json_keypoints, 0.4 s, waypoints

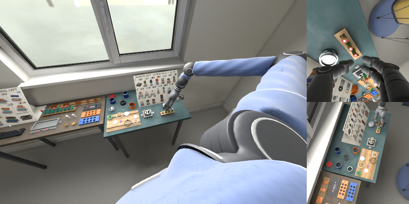R 535 -474 91, 7 44 -89, -59 74 32, 20, tips 0 -22 177, 15 21 178, -15 20 178. Head -35 46. Camera 120 -55 761, 57 -39 -72, -57 -82 0
{"arm": {"points": [526.3, -527.8, 198.3, 546.6, -489.5, 84.6, 522.8, -459.5, 97.7], "thumb": [0.0, -22.2, 176.8], "index": [15.2, 21.1, 177.9], "middle": [-15.2, 20.4, 177.8]}, "head": [-0.606, 0.803]}

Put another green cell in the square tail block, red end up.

{"arm": {"points": [526.6, -528.5, 169.4, 547.5, -490.6, 55.6, 523.4, -460.4, 68.6], "thumb": [0.0, -21.8, 176.8], "index": [15.2, 21.3, 177.9], "middle": [-15.2, 20.8, 177.9]}, "head": [-0.604, 0.803]}
